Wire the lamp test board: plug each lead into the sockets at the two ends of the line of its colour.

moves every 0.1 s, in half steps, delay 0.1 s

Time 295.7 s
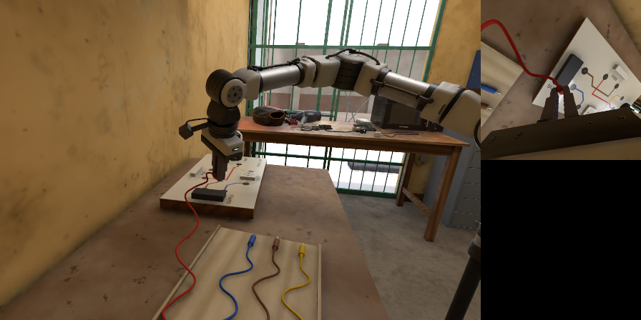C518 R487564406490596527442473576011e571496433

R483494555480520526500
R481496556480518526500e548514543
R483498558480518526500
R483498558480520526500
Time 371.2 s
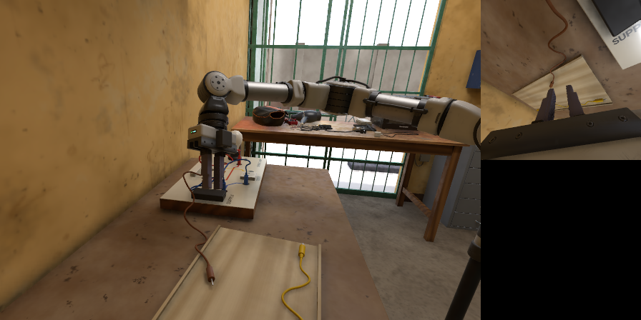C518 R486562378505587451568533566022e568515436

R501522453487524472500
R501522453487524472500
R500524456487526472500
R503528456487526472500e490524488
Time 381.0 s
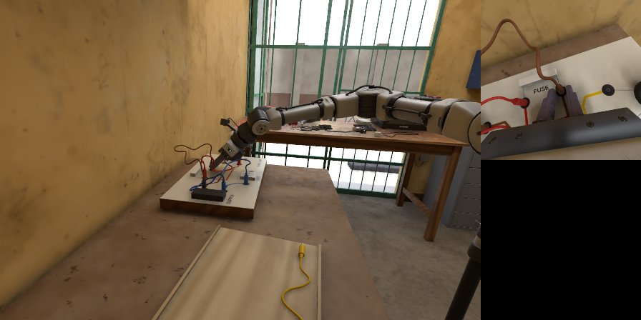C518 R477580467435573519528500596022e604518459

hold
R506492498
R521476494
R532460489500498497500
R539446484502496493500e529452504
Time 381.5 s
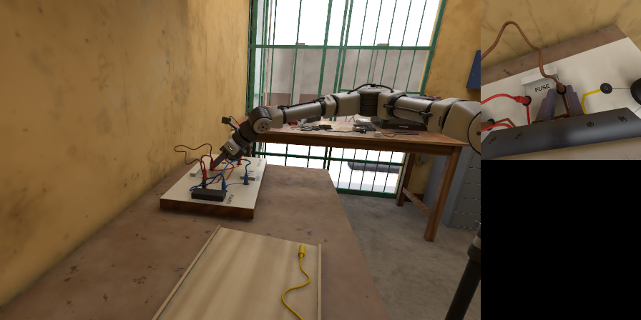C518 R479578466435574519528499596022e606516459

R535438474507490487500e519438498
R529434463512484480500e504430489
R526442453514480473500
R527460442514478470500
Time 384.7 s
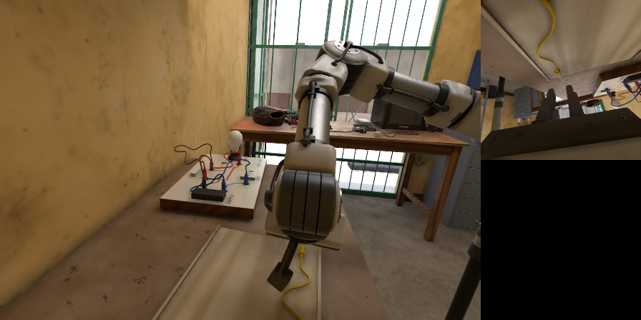C518 R532575355523567571405500531022e548496390

hold
hold
hold
hold
R503510513500500500497
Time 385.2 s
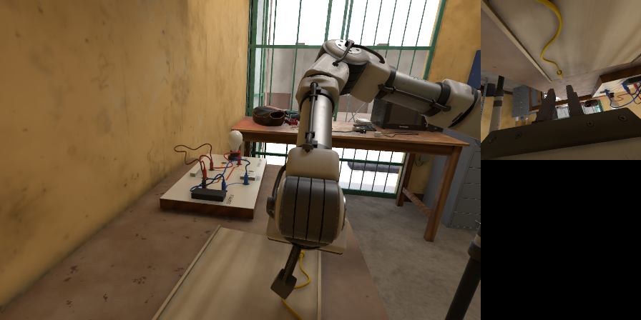C518 R532575354522567571404501529022e548496388

R507522528
R510532538498500501500
R510534541498498501500
R507532531e502508519
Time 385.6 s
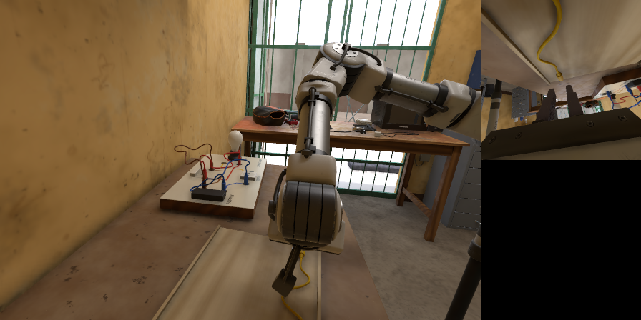C518 R533578358522567571404500529021e548497393

R504530517e499508506
R502526506
R501522502
R500512500
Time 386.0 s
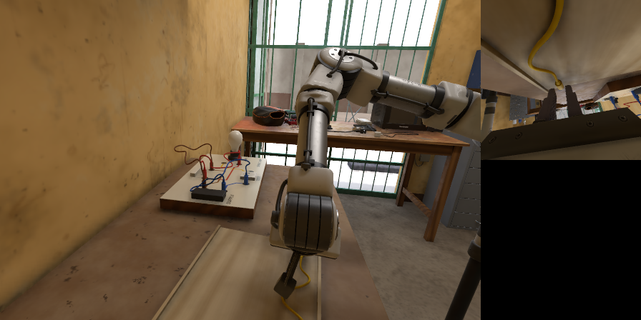C518 R534586364521567571404500528019e548499395

hold
hold
R500500500500500500481
hold
hold
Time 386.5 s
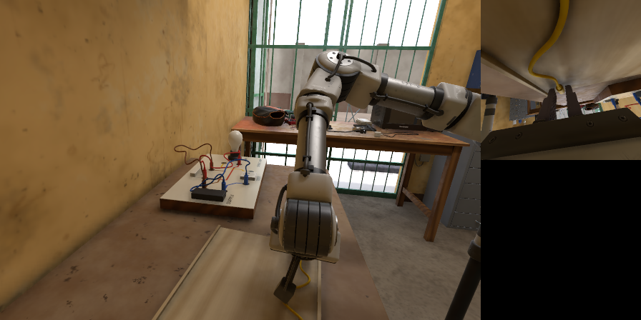C518 R534587364521567571404500528019e548501395

hold
hold
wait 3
R500480500498504504500
R498460501495506509500
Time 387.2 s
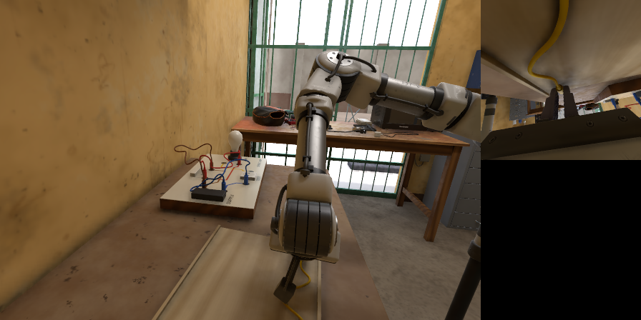C518 R534587364521567571404500528011e548501395

R497442513490512516500
R494436528485516520500e540436552
R491446549485520523500
R489464563485522525500e554468588
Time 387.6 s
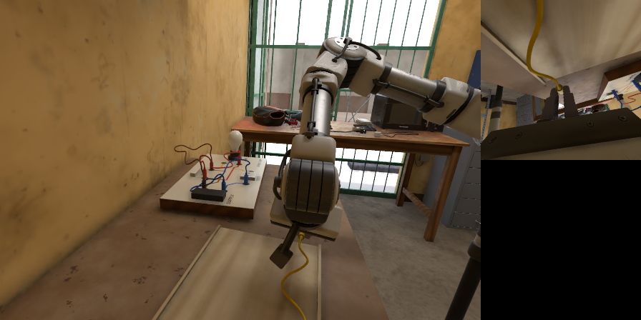C518 R534576366519574564407492536011e554491403

R486478571483520527500e558494603
R484484575483520527500e562510604
R485484577483522527500e566516601
R485484577483522527500e572512591
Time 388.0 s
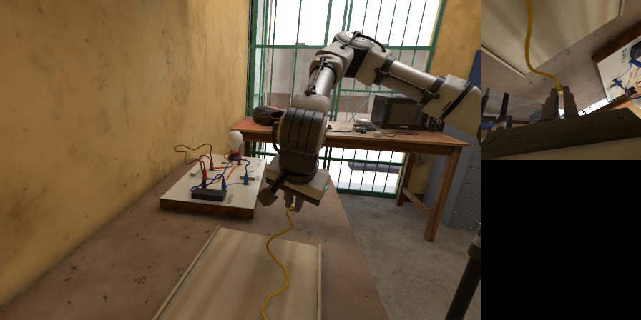C518 R531570381512585552417480552011e566487423

R482484576483520527500e575522586
R482484576483520527500e577528579
R482484576483520527500e581518568
R482482576483520527500e581510555
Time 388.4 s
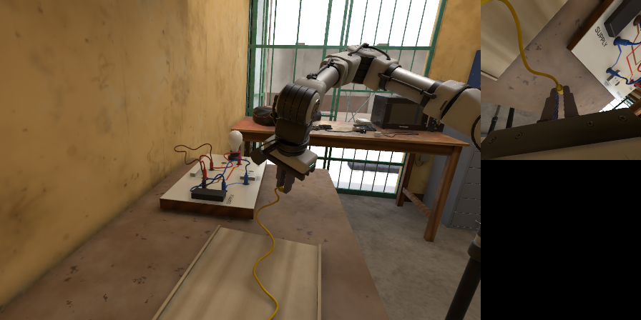C518 R527567397502592539431473567011e583492442

R484482575483520527500e583510548
R484482575483522527500e582512544
R484482578483522527500e580516538
R482482576483520527500
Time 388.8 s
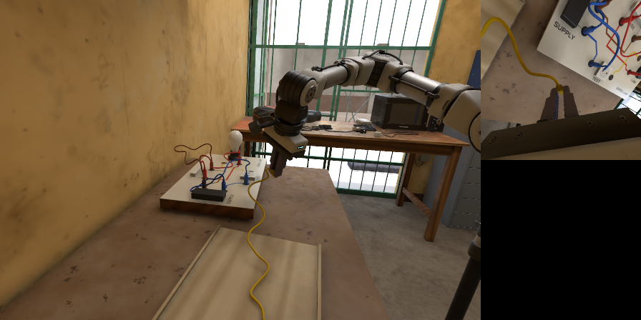C518 R524563414488595528448470580011e601494453

R482482576483520527500
R481482578483520527500
R482482579483520527500e565528519
R484484578483522527500
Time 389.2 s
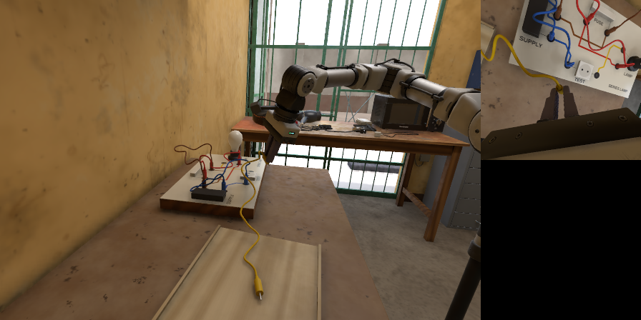C518 R520559430473594519467473591011e617500460

R482484579483522527500
R482488579483520527500
R482492579483520527500e546542509
R482498579484522528500e542544507
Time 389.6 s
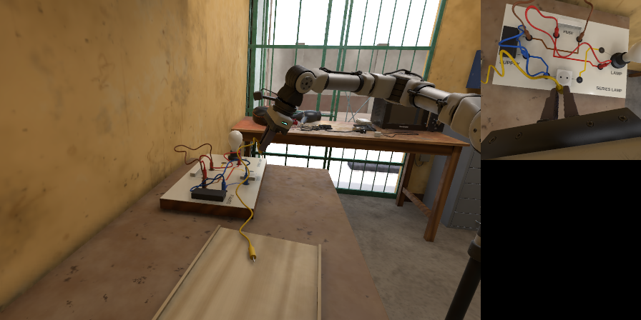C518 R517556445459590513485479597011e629508463

R483510571485520525500e535548505
R486526558486518524500
R491544536488516520500
R495556519490514516500
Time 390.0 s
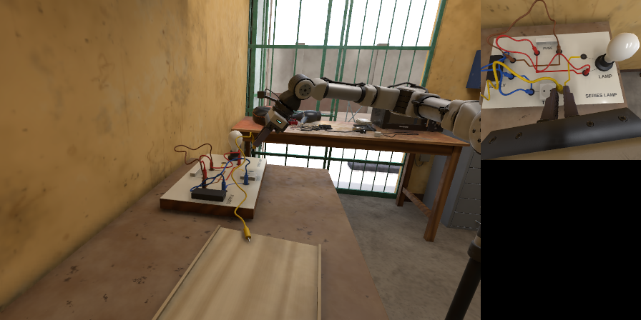C518 R513558462443581510504491600011e636519464

R497560505492510512500
R498558501493508511500e515546496
R500544500496506508500
R502530499498504504500
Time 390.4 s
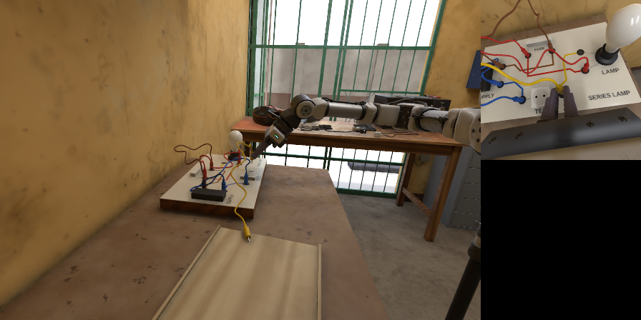C518 R512570465436576510513499599011e640531463

R500516500498502501500
R500506500
hold
hold
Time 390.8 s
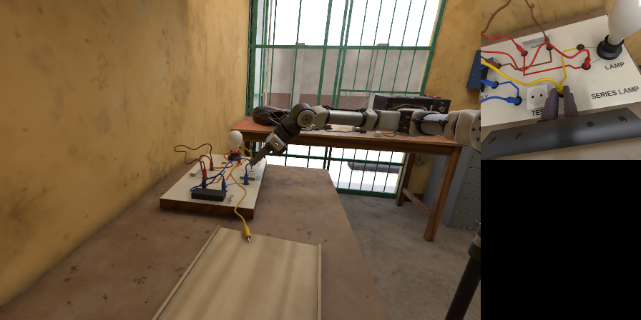C518 R512574464434575510515500599011e641534463

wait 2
R497504500500500503500
R496510498498500504500
R499514498
R500516500498500501500
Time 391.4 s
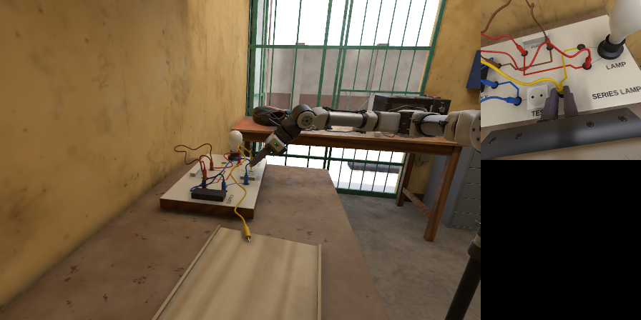C518 R512575464433574510515501599011e641535463

R500522500
R500530500
R501536502
R501538502
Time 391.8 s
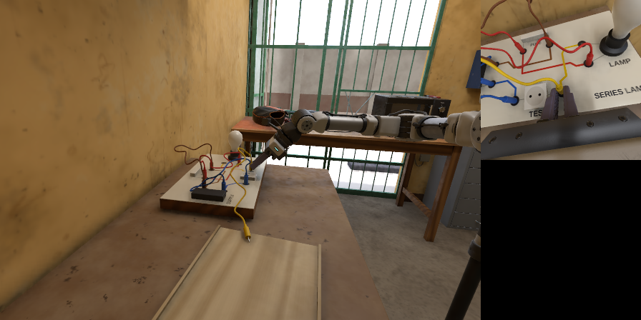C518 R512579464432573509515501599011e642539462

R500538500e494506499
hold
R500524500
R500518500
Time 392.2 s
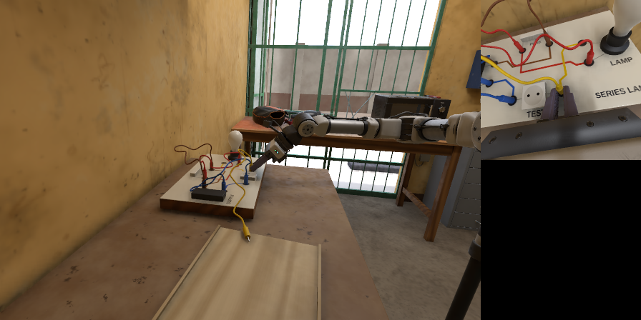C518 R512580464430571510515501599011e643540462

R500512500
R500508500
hold
R501506502
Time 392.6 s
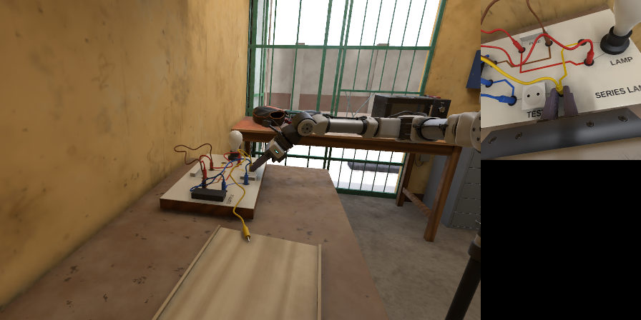C518 R512580464431572509515501599011e642539462

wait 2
R501502502
R500498500
R500496500
hold
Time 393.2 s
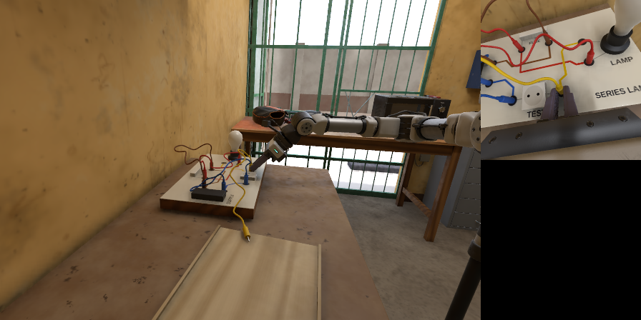C518 R512580464432573509515501599011e642539462

hold
R501496502500500500511
hold
hold
hold
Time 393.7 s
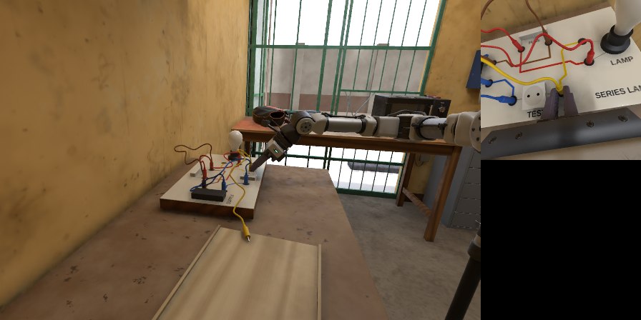C518 R511580464433574509515502599011e641538462

hold
hold
R507494496
R520480496
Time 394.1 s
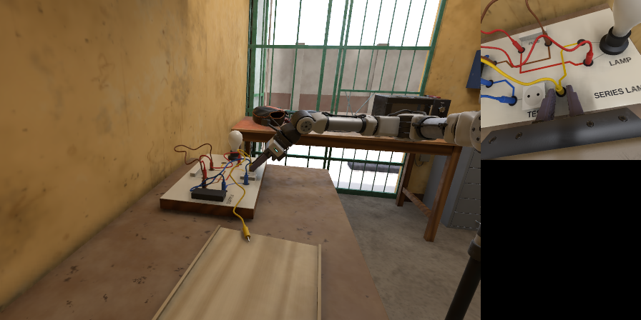C518 R512579464433573509515501599022e642538462

R531462493499502498500
R535448487495504494500e523462502
R529442482487510487500e505444506
R514444476482514481500
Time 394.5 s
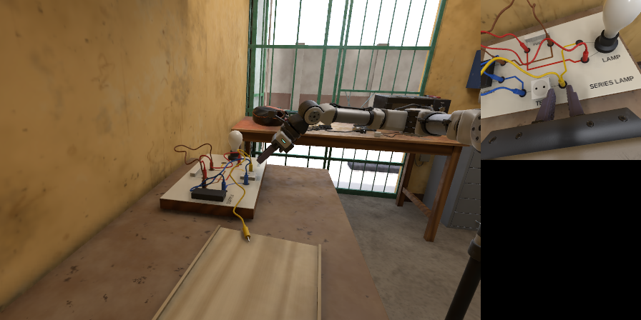C518 R518570462435576509517504598022e646534462

R502452467478516476500
R494462461477518475500
R492476455477518475500
R491486448477518475500
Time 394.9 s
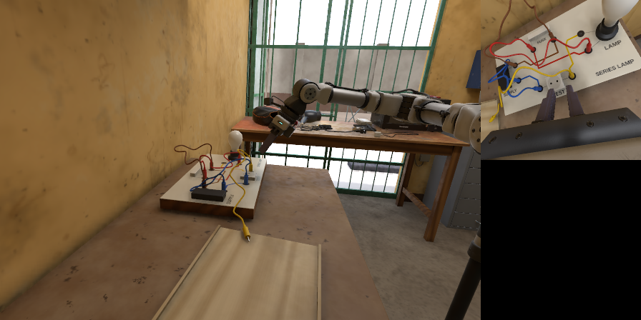C518 R519561455450586503531515594022e639522464

R490492444477518475500e438466496
R488498440477520475500
R488500438477520475500
R488502438477518475500
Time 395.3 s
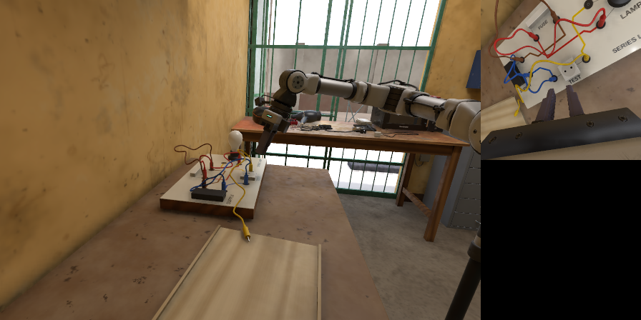C518 R516559443466594493548523585022e626516463

R488502438477518475500
R487502436478518476500e440488487
R487502436478518476500
R488502438477518475500
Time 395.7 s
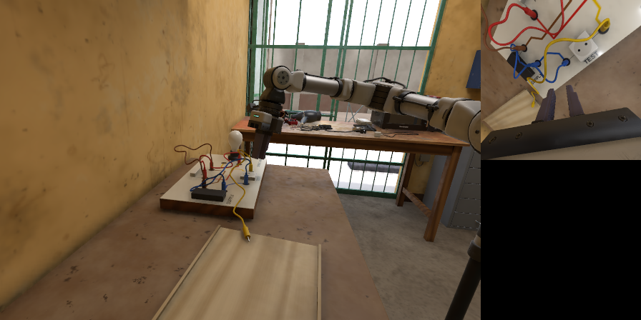C518 R514560431480596482562526574022e613514461

R488506438477518475500
R486508439477518475500
R488510440477518475500e452512482
R488514440477518475500e458516483
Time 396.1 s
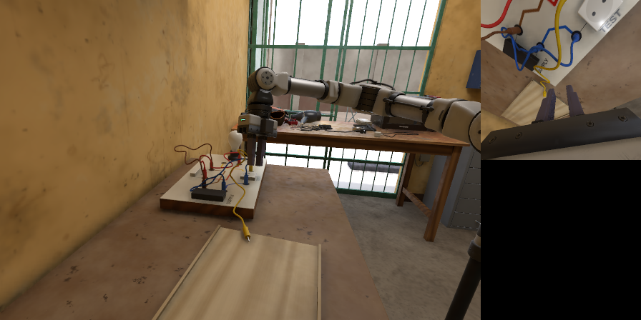C518 R511561418495595468576525561022e601516458

R489516442478518476500e460520483
R487520443477520478500
R487524446475520476500
R487526446477518475500
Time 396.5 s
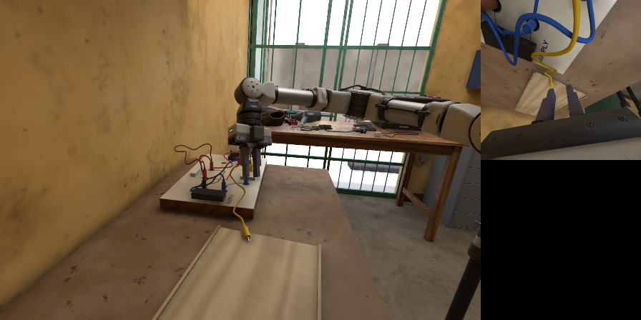C518 R508565403507586450588518543022e593520454

R487530446477518475500
R488532448478518476500
R489530455480518478500e480532485
R490524462482514481500
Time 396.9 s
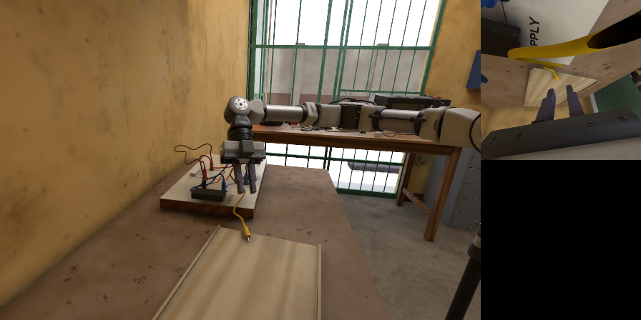C518 R505571392514575435596507529022e586529450

R494518471487510487500
R496514480491508492500
R496506488
R498502494497502497500
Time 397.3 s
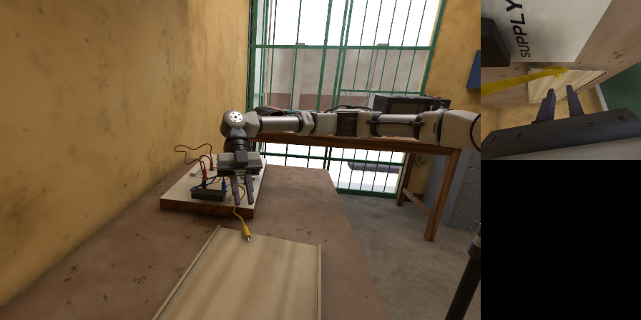C518 R504575387515567428598500521022e583534448

hold
R501500502500500500500
hold
hold
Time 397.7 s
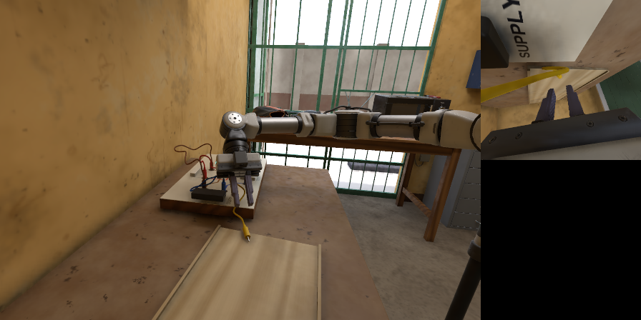C518 R504575386516567427598499521022e583535448

hold
R501508489507500502497
R502518477514500504500
R506526467522498505500
R508532462525498505500
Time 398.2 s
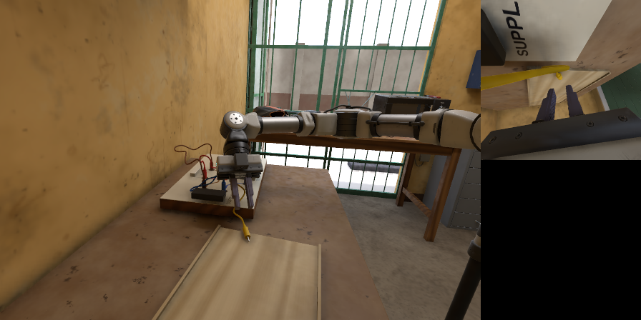C518 R504577384515571431598500521019e583534448

R506532469521500504500
R504530479514500504500
R501526489507500502500e495496497
R502524496
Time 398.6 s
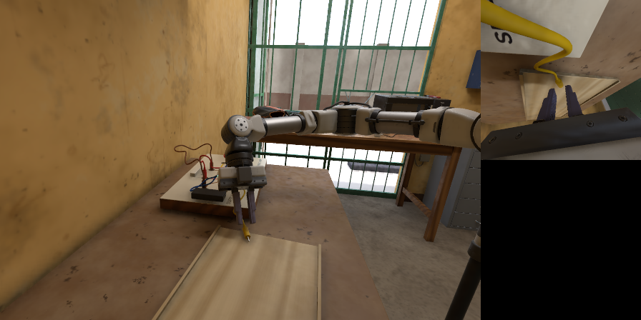C518 R505583378513581442598500522019e581531447

R500514500
hold
hold
R500500500500500500481
hold
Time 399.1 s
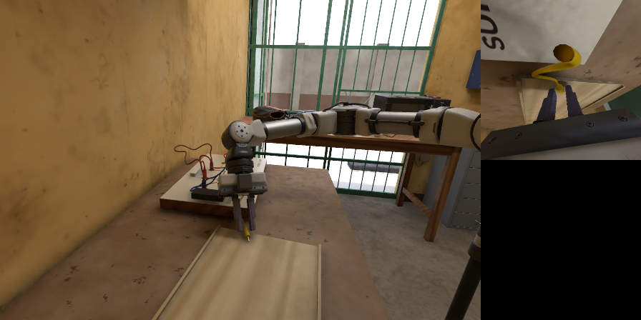C518 R505586377513581443598500522019e581531447

hold
hold
hold
hold
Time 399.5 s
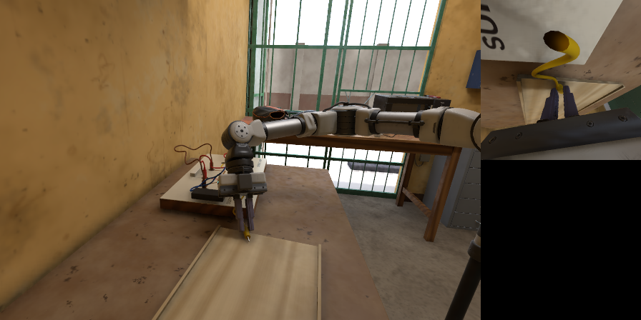C518 R505586377513581443598500522011e581531447

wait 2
R498482501504500502500
R498458504508498504500
R497432515515496506500
R495418532519496508500e503428503
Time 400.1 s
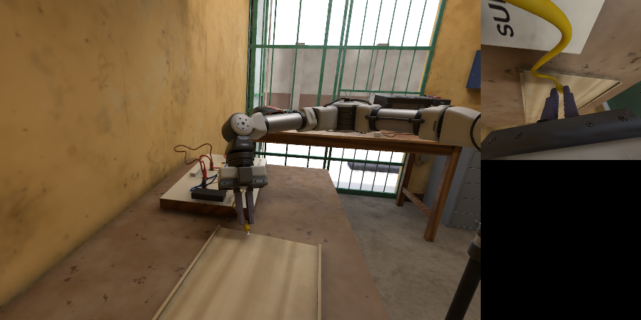C518 R505581378512584446597501522011e580528447

R492416553526496510500e507416502
R488422574530494512500e511422501
R484436591533494512500e516430500
R481448600533494512500e518438500
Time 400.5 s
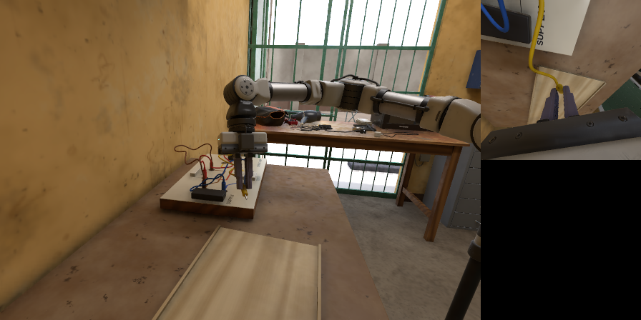C518 R503563391507593464596503526011e582512447

R482462608533494512500e518448500
R480476612533494512500e520460502
R478490616534494513500e518470503
R479496617534494513500e517478505
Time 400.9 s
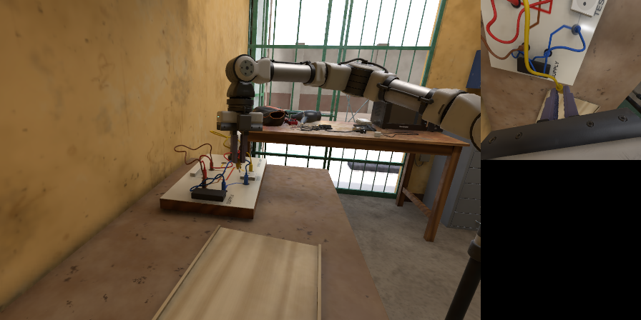C518 R499556414499599488595505532011e586501447

R479500617533494512500e517482505
R478500616533494512500e515484503
R478500616533494512500e517488505
R478498616531494513500e515492506
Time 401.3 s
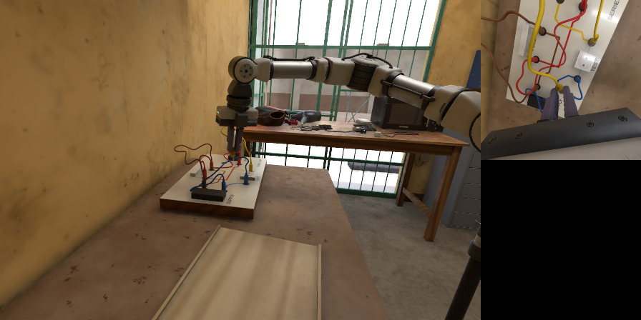C518 R495556439490599512593504537011e589497448

R478496616533494515500e513494507
R478496616534494513500e512498506
R478496616533494512500e509500505
R479500613531494513500e508506506
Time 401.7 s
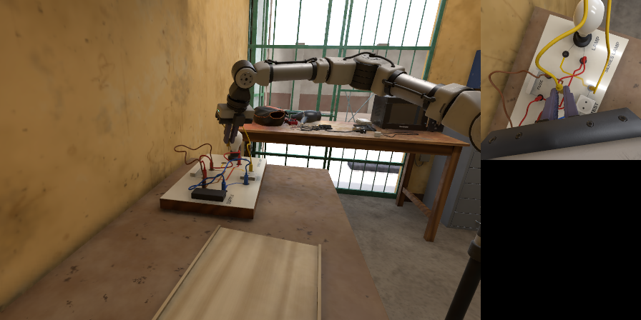C518 R490555464481592535590503543011e592496449

R482512598530494512500e506512508
R485526579527494511500e505518509
R488544549520496509500e504520507
R493558523515498509500
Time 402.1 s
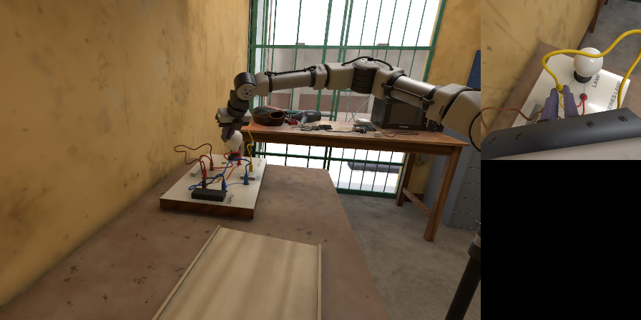C518 R487559484472581552588501547011e593498451

R497564505512498506500
R500560503510498502500
R500546500505498503500
R500532500504500502500
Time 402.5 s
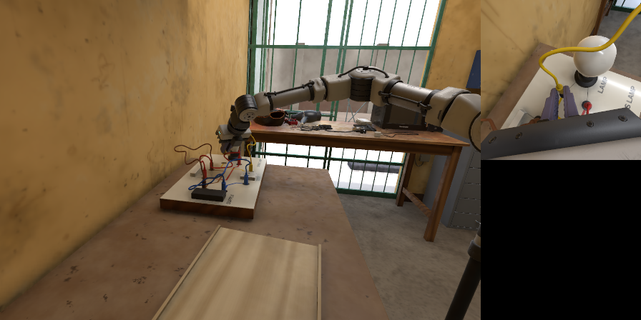C518 R486571486469575558588500548011e593504452

R500516500
R499504498500500500500
hold
hold
